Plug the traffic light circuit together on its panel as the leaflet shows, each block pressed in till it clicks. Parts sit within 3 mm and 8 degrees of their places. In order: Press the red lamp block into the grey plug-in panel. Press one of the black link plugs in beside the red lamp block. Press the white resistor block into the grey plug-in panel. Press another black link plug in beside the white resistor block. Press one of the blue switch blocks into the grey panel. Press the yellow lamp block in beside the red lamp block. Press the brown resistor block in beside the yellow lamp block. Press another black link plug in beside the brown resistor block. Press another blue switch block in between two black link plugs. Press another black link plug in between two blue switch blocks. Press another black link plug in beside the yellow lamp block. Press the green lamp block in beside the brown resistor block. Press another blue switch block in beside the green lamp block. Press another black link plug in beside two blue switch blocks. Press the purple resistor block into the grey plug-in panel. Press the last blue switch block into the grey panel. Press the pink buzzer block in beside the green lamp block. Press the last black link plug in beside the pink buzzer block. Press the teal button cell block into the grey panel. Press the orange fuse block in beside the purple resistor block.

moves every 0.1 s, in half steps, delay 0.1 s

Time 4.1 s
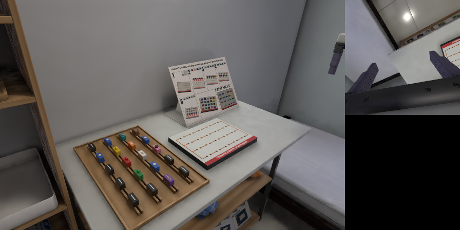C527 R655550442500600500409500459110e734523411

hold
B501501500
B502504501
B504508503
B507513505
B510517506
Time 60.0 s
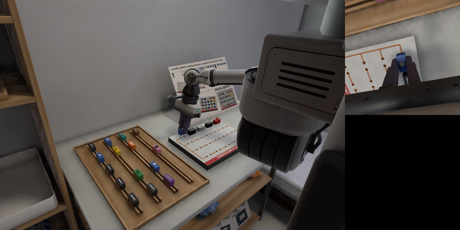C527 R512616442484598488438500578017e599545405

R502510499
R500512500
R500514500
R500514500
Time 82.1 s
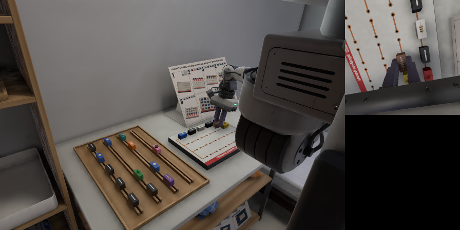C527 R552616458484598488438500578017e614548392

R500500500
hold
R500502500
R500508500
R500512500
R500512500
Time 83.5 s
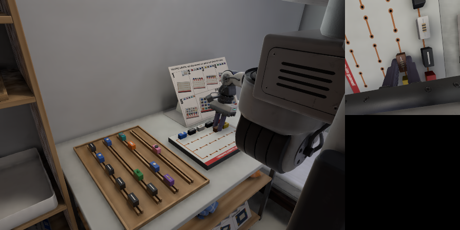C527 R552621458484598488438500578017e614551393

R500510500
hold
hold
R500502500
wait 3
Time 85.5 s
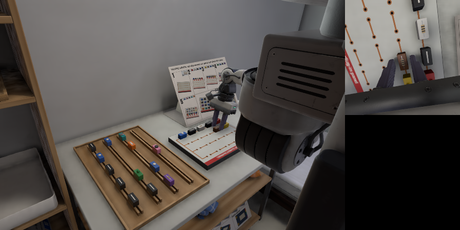C527 R551617458484598488438500578032e614549392

R466450451500482500500
R457468439500472500500
R451486433498464501500
R453492432498462501500
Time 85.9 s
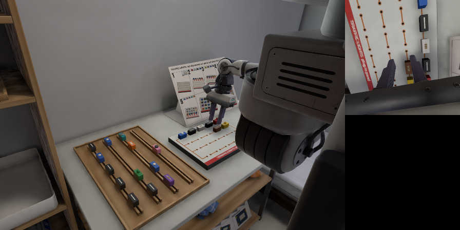C527 R545607449486598487429500570032e615543391

R453494432498462501500
R453494434500462500500
R453496434500462500500
R453498434500462500500
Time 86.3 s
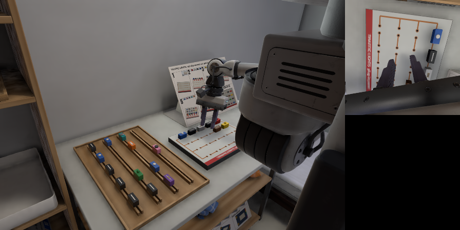C527 R535606435491598483413500548032e614542391

R454498432498462501500
R454498432498464501500
R453498434498464501500
R453500434500462500500
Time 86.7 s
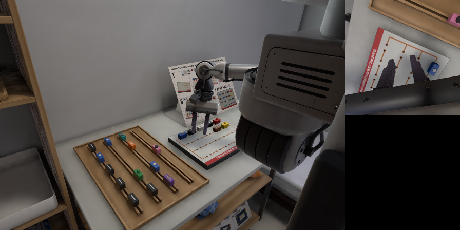C527 R526606421496598481403500523032e611542395

R453502434500462500500
R455504433500462500500
R455504433498462501500
R455506433499462502500
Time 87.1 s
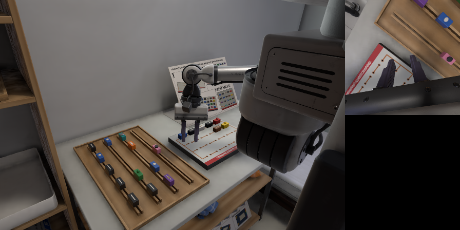C527 R516606408501598481400501497032e604541401

R453506434499464502500
R453506434500464500500
R454508436500462500500
R454510436500462500500
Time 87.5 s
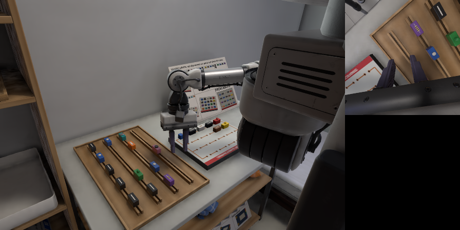C527 R508607396505598481404500474032e594542408

R455510433500464500500
R453510432500464500500
R449514427498468501500
R446520423498476501500
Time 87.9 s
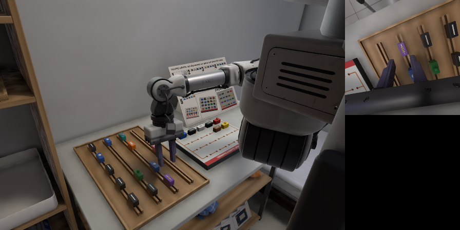C527 R497609380511598484416500446032e578543416

R457530439500486500500
R473534462
R488524485
hold
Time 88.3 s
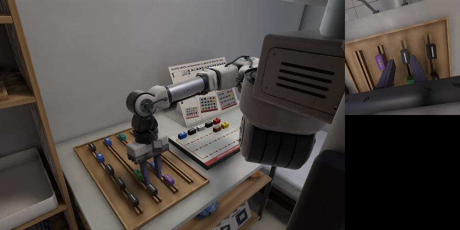C527 R489615368513598485423501436032e560547420

R500502500
hold
hold
R500512500
R500526500
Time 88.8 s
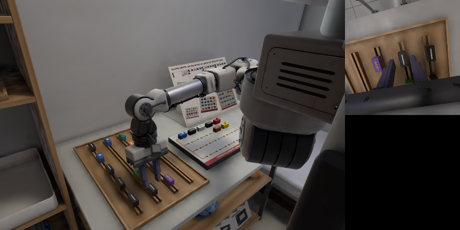C527 R488616368513598485423500437032e559547420

R500530500
R500526500
R500518500
R500512500
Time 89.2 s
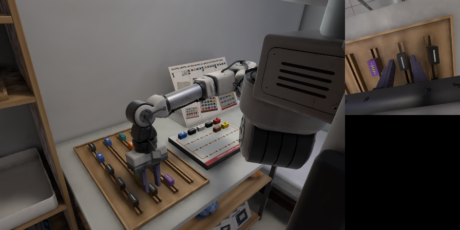C527 R488621368513598485423500437032e559550420

hold
hold
R500500500500500500468
hold
hold
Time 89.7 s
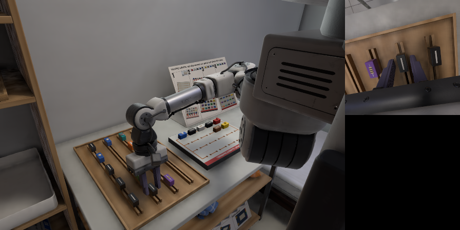C527 R488623368513598485423500437032e559551420

hold
hold
hold
R500498500
R500480500
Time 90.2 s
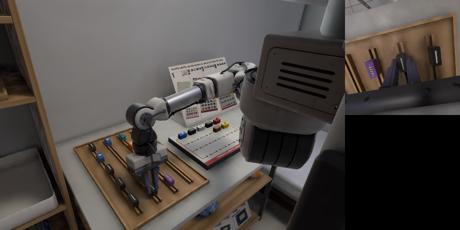C527 R488623368513598485423500437017e559551421

R501456502
R508434512500504500500
R515424525500510500500
R528436542500522500500
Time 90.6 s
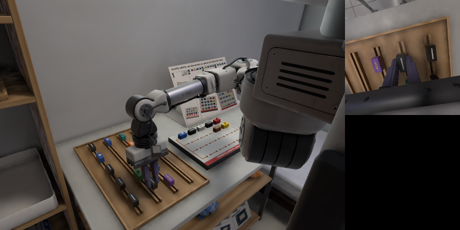C527 R489615368513598485422500437017e561546420

R536456555500532500500
R542476563498538501500
R543486565500538500500
R543490565499538498500e578500468
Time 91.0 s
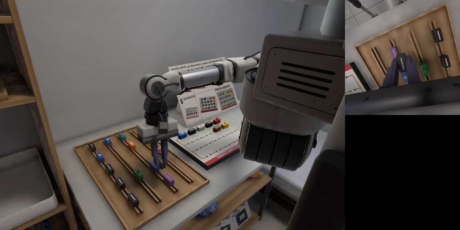C527 R495605379509598482411500454017e577541416

R543492565499538498500e570500467
R543492567500538500500e567502463
R543492567500538500500
R543492565500538500500
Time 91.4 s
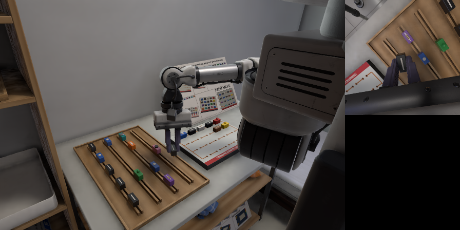C527 R504603392504598480402500480017e593541409

R543494565500538500500
R543496567502538499500
R543498567502538499500
R543500567500538500500
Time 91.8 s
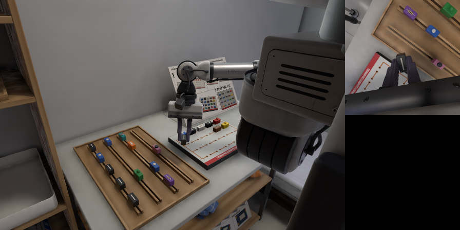C527 R513602406498598480400500507017e603541401

R543500567499538498500
R541500568499538498500
R541502566502538499500
R543504567502538499500
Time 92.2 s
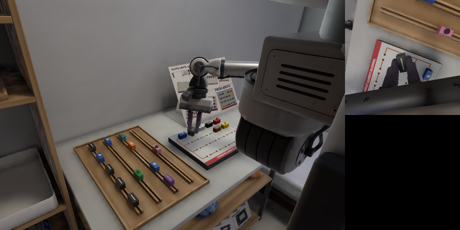C527 R522601419493598481406500534017e609541396

R543504567500538500500
R543506567500538500500
R543508567500538500500
R545512567502538499500
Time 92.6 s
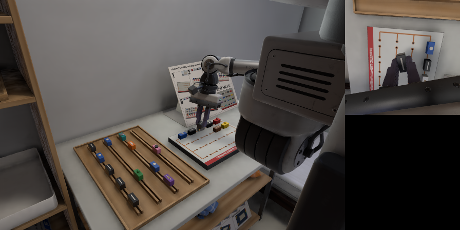C527 R530602433488598483419500558017e613541393

R543518567502536499500
R536538557500526500500
R526558543500516500500
R515560523
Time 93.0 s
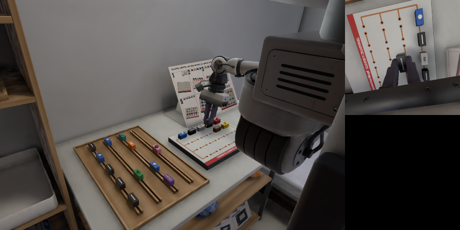C527 R539606446484598487435500576017e614544392

R506546509
R502524501
hold
hold
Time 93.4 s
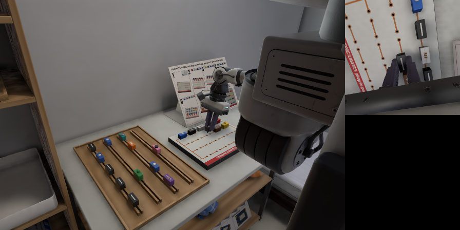C527 R541616450484598487437500578017e614549392

hold
R500502500
R500506500500502500500
R498512501
R499512498
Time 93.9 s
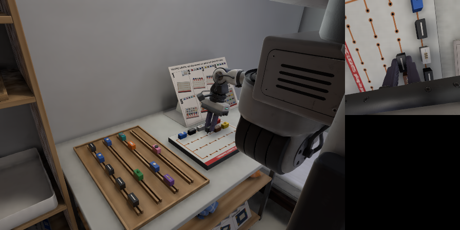C527 R541617450484598488438500578017e614549392

R499512498
R500512500
R500512500
R500514500
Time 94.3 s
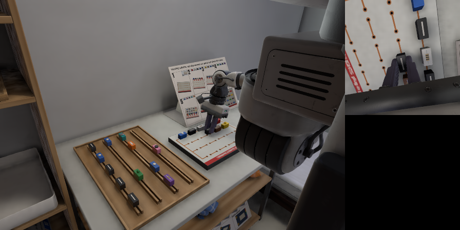C527 R541620449484598488438500578017e614550392

R500512500
R500512500
R500512500
hold
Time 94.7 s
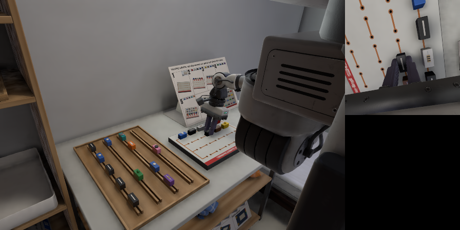C527 R541621449484598488438500578017e613551393

hold
R500502500
hold
hold
hold
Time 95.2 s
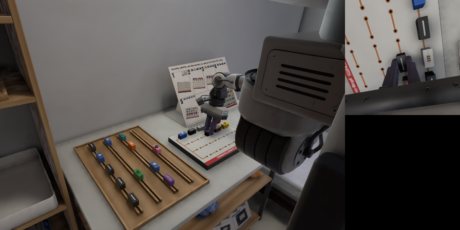C527 R541621449484598488438500578017e613551393

R500500500
hold
hold
hold
R500500500500500500515
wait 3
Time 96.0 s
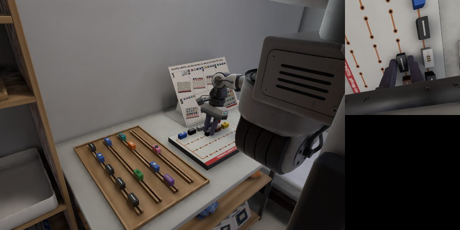C527 R541621449484598488438500578031e613551393

R500498500
R500482500
R498460499
R488440487500494500500
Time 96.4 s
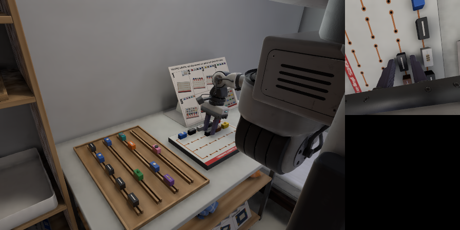C527 R541619449484598488438500578032e614551393

R476434473500484500500
R465448464500474500500
R460470459500466500500
R459488455498462501500
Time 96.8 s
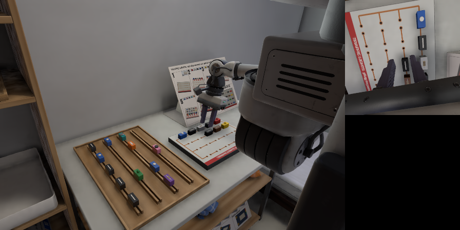C527 R536608444486598486428500570032e613544393

R459492455498460501500
R459496457500460500500
R459496457500460500500
R459498457500462500500
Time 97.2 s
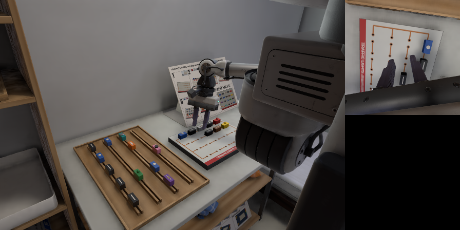C527 R527606435491598483412500547032e610543396

R459498457500462500500
R461500457500462500500
R461500457500462500500
R459500457500460500500
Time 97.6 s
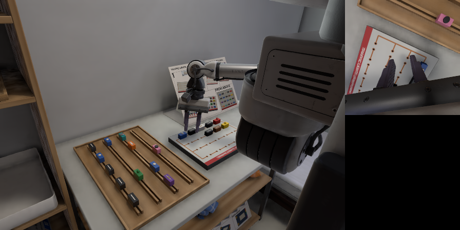C527 R519606426496598481402500521032e605543400

R459502457498460501500
R459502457498462501500
R459504457500462500500
R459504457500462500500
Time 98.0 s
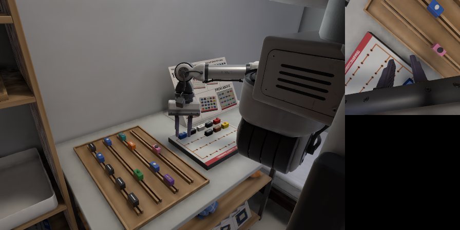C527 R511606417501598480400500493032e599544405

R459506457500462500500
R460508459500460500500
R460508459500460500500
R460508459500462500500
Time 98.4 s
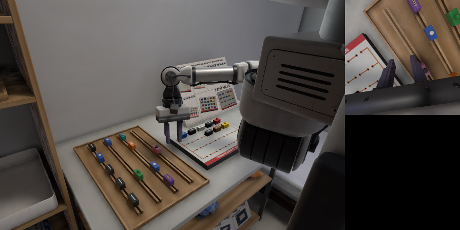C527 R502608408507598481406500465032e590544410

R459510457500462500500
R454514452500464500500
R448520446500468500500
R454530452500478500500
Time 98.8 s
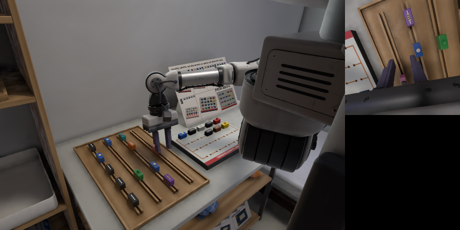C527 R493610399512598484419500442032e579545416

R468538467
R483528484
hold
hold
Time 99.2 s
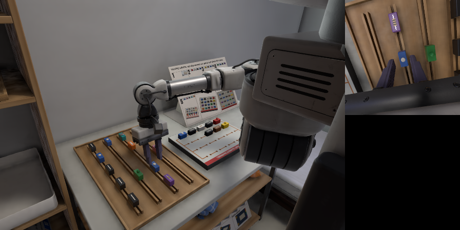C527 R488616393513598485423501436032e569548419

hold
R501514502
R500528500
R500532500
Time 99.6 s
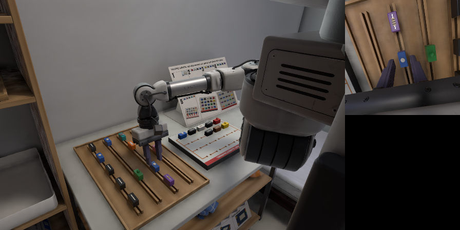C527 R488618393513598485423500437032e569549419

R500526500
R500518500
R502510499
R500504500
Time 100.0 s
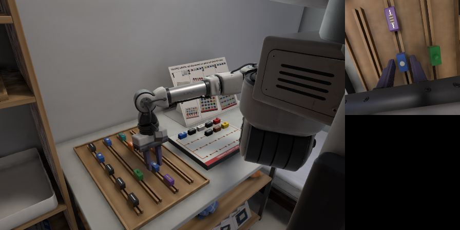C527 R488623393513598485423500437032e568552419

hold
R500500500500500500468
hold
hold
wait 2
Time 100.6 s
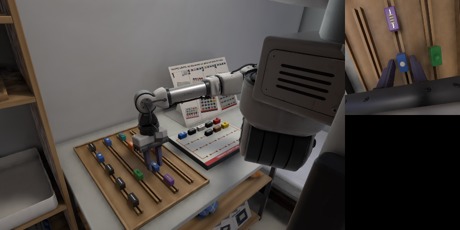C527 R488623393513598485423500437028e568552419

hold
R500496500
R500478500
R501454502500502500500
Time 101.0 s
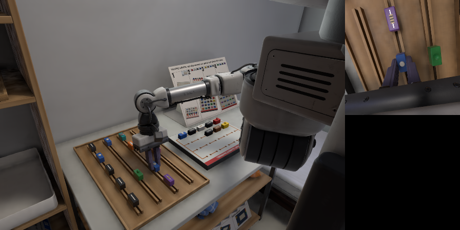C527 R488622393513598485423500437017e568552419

R509432510500510500500
R518424520500522500500
R526440528498532501500
R530462533498536501500
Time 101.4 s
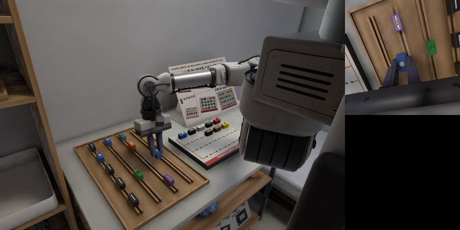C527 R490609396511598484417500445017e572545418

R533478537500538500500
R536486540500540500500
R538490540500540500500
R538492541500540500500
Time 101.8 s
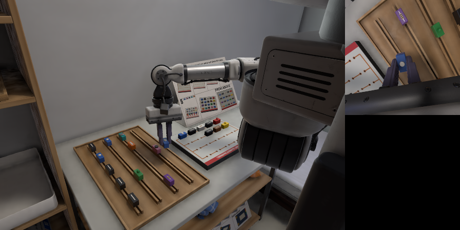C527 R497604403506598481405500470017e583542414

R536494542500538500500
R536494542499538498500
R538496540499540498500
R538496540500540500500
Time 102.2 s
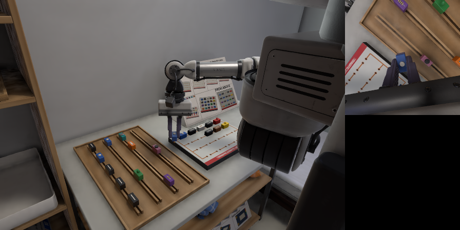C527 R505603412501598480400500497017e593541409

R538498541500538500500
R536498542500538500500
R536498542500540500500
R539500543502540499500
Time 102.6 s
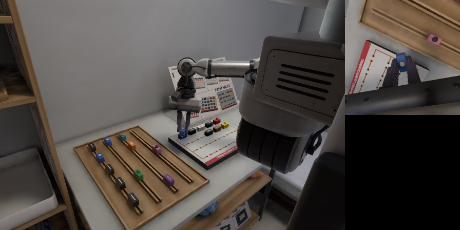C527 R512602420495598480403500525017e601541403

R538502541502538499500
R538502541500538500500
R536502542500540500500
R537506544500540500500
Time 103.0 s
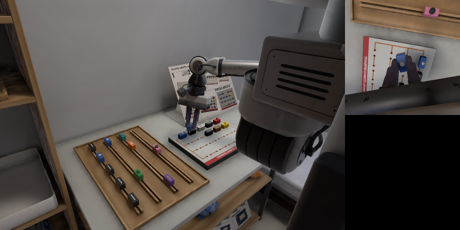C527 R520603429490598483414500551017e607541399

R536510542500538500500
R536518540500538500500
R533540537500532500500
R529558531500524500500
